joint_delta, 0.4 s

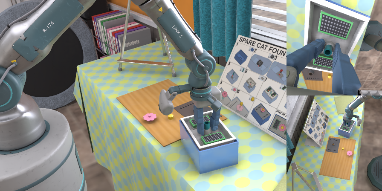R joints 18 49 100 1 31 -92, 566 -168 99, 0 1 -100, -96 28 0, 28. Torso joints 247. Camera 42 -838 726, 38 79 -49, 86 -49 -13

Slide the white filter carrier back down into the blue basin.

R501510497500492499472
